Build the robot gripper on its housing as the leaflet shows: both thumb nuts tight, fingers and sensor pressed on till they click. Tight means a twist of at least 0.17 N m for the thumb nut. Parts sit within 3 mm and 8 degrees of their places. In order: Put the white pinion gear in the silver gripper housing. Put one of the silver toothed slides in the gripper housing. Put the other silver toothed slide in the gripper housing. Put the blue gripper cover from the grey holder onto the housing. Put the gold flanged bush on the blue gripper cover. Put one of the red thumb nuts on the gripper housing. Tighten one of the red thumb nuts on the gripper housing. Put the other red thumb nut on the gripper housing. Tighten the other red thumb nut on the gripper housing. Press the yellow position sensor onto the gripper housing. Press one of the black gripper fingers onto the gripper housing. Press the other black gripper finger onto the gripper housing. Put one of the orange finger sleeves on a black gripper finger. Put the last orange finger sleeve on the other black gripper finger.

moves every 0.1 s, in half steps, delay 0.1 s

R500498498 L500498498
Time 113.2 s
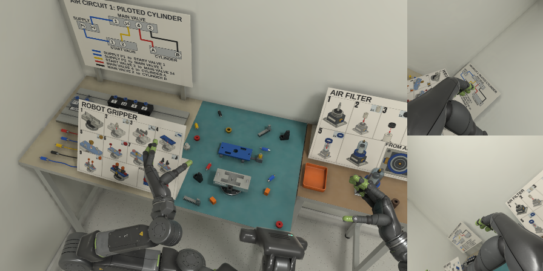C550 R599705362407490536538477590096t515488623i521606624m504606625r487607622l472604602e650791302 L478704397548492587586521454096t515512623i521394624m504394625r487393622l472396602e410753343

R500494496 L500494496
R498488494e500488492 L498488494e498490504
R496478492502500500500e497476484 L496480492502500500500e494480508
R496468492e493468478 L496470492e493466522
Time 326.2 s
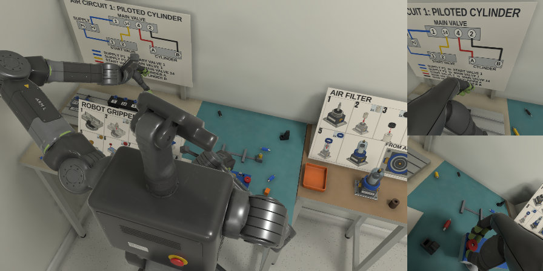C550 R515773428500600500554500584021t515527625i524563626m506564625r490542556l478542551e557757361 L448726498557581513522500402096t515512623i521394624m504394625r487393622l472396602e374651422

Rt500496500i500505500m500505500r500500501
Ri500505500r500500503l500499501
Rt500499500r500499503l501498505
Ri499502500r500499506l500499504
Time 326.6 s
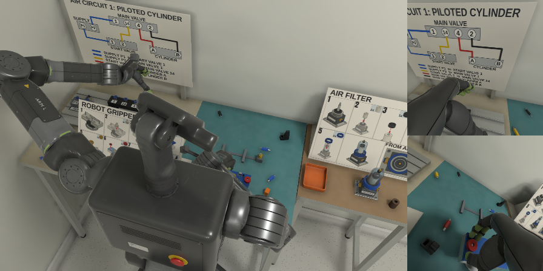C550 R515773428500600500554500584029t515524624i524568625m506568625r490542558l478541553e557757361 L448726498557581513522500402096t515512623i521394624m504394625r487393622l472396602e374651422

Rl500500504
R502496499l500499504
R502492499r500500502
R502488499500478500500r500500502l501499503e527490502
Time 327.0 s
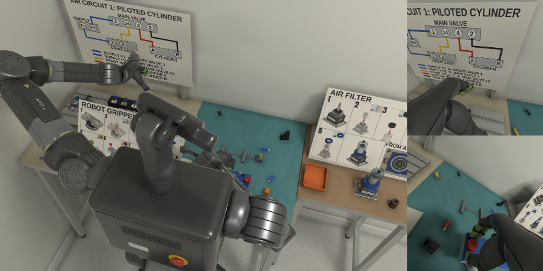C550 R515772428500600500553500585029t515525624i523569625m506569625r490541564l478539558e557757361 L448726498557581513522500402096t515512623i521394624m504394625r487393622l472396602e374651422

R500486497500450500500r500500502e556480495
R503488498500420500500r500500502e586466485
R503490498501400502500e606452481
R503492498501388502500
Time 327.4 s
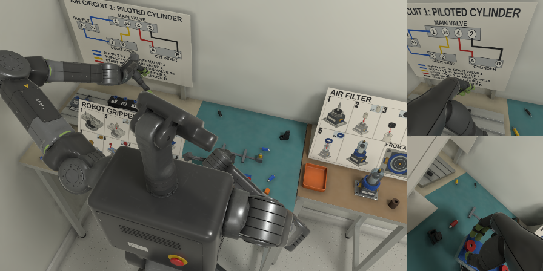C550 R515770428501600500507500600029t515525624i523569625m506569625r490541566l479539560e573751360 L448726498557581513522500402096t515512623i521394624m504394625r487393622l472396602e374651422

R502494499500384503500
R500496500500384503500
R500498500500384503500
R502498499500384503500
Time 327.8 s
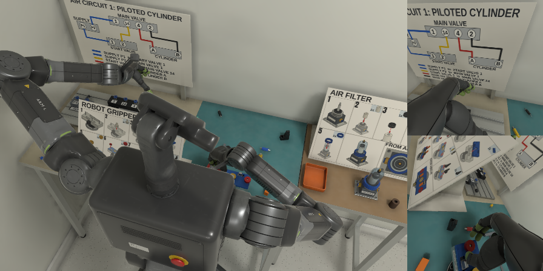C550 R515770427501600499432501573029t515525624i523569625m506569625r490541566l479539560e590737362 L448725498557581513522500402096t515512623i521394624m504394625r487393622l472396602e374651421

R503496500500384503500
R503496500500384503500e496466561
R500496500500384503500
R499498498500384503500
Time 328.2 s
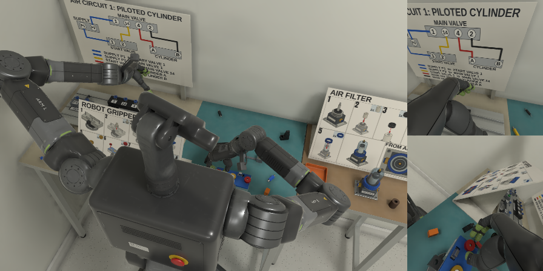C550 R515770428501600500400501500029t515525624i523569625m506569625r490541566l479539560e590728374 L448726499557581513522500402096t515512623i521394624m504394625r487393622l472396602e374651421

R499500498501386502500
R500508497500398500500
R500514497500418500500
R500512497498450501500
